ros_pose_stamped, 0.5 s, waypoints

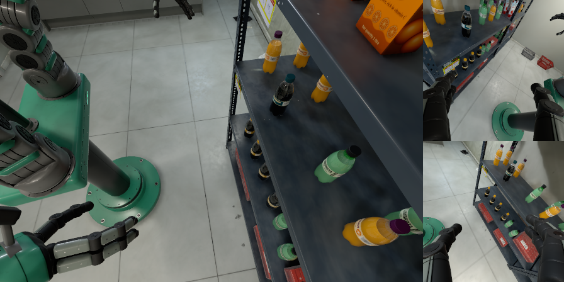R 360 -512 1124, 65 42 -63, 73 -58 37, 111, tips 0 -65 146, 12 64 147, -12 64 147. L 611 189 1089, 10 -81 -58, -89 -33 30, 126, tips 0 75 145, 12 -74 147, -12 -74 147. Camera 529 -625 1486, 13 50 -86, 96 -28 -2
right_pose: {position: {x: 0.3601, y: -0.5121, z: 1.1235}, orientation: {x: -0.778, y: -0.459, z: -0.429, w: 0.016}}
right_gripper: {position: 0.1113}
right_thumb: {thumb_x: 0.0000, thumb_y: -0.0647, thumb_z: 0.1459}
right_index: {index_x: 0.0115, index_y: 0.0637, index_z: 0.1471}
right_middle: {middle_x: -0.0115, middle_y: 0.0637, middle_z: 0.1471}
left_pose: {position: {x: 0.6113, y: 0.1887, z: 1.0886}, orientation: {x: 0.768, y: -0.449, z: 0.279, w: 0.362}}
left_gripper: {position: 0.1261}
left_thumb: {thumb_x: 0.0000, thumb_y: 0.0752, thumb_z: 0.1454}
left_index: {index_x: 0.0115, index_y: -0.0741, index_z: 0.1465}
left_middle: {middle_x: -0.0115, middle_y: -0.0741, middle_z: 0.1465}

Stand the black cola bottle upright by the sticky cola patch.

right_pose: {position: {x: 0.4629, y: -0.4501, z: 1.1002}, orientation: {x: -0.798, y: -0.405, z: -0.444, w: 0.036}}
right_gripper: {position: 0.0926}
right_thumb: {thumb_x: 0.0000, thumb_y: -0.0535, thumb_z: 0.1478}
right_index: {index_x: 0.0115, index_y: 0.0491, index_z: 0.1478}
right_middle: {middle_x: -0.0115, middle_y: 0.0491, middle_z: 0.1478}
left_pose: {position: {x: 0.6111, y: 0.1886, z: 1.0886}, orientation: {x: 0.768, y: -0.449, z: 0.279, w: 0.362}}
